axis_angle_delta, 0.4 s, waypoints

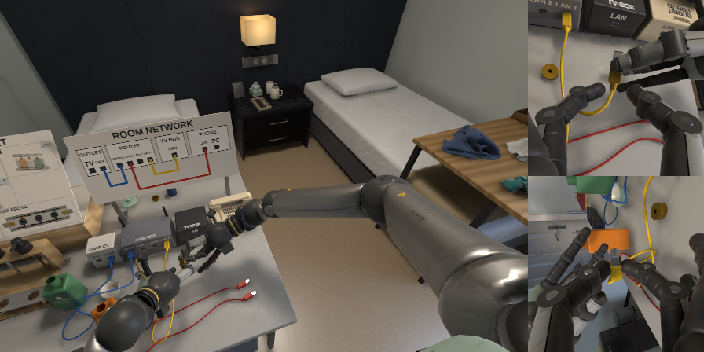R 547 63 894, -12 93 -35, 17 -33 -93, 8, tips 0 -14 145, 23 78 145, 0 12 146, -23 78 145. L 507 85 910, 70 -32 -64, -15 -94 30, 21, tips 0 20 145, 23 -103 129, 0 -19 147, -23 -102 129. Base. Camera 133 -27 1541, 70 -24 -68, -33 -95 0

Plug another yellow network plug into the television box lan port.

right position: 0.0 0.0 0.0; gripper: 0.0; thumb: 0.0 0.6 -0.2; index: 0.0 0.0 0.0; middle: 0.0 -1.1 -0.4; ring: 0.0 0.1 0.0
left position: 1.8 -0.6 -1.5; rotation: 0.50 -0.68 0.54 0.9; thumb: 0.0 0.0 0.0; index: 0.0 0.0 0.0; middle: 0.0 0.0 0.0; ring: 0.0 0.0 0.0
base: 0.0 0.0 0.0
